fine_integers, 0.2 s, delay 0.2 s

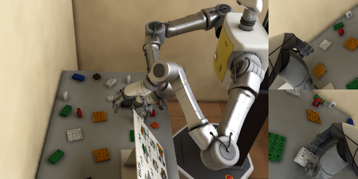R 503 209 36, 0 0 -100, 96 -27 0, 25, tips 15 29 134, 25 70 135, 7 70 135, -11 45 65. L 555 352 239, 0 0 -100, -100 0 0, 104, tips 9 10 133, 25 -112 135, 6 -113 135, -11 -113 131. Base. Camera 577 1193 1076, -2 -75 -66, -100 -2 6
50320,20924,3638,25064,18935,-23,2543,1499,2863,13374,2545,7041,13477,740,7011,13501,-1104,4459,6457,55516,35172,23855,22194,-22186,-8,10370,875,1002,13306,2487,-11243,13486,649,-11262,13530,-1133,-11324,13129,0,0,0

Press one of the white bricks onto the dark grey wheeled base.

51839,15276,7025,23804,20478,-25,1053,1875,6323,12037,2318,5456,12905,610,5241,12696,-1105,4610,6063,55517,35155,23863,22194,-22185,-11,10370,875,1002,13305,2487,-11243,13486,649,-11262,13530,-1133,-11324,13129,0,1,0
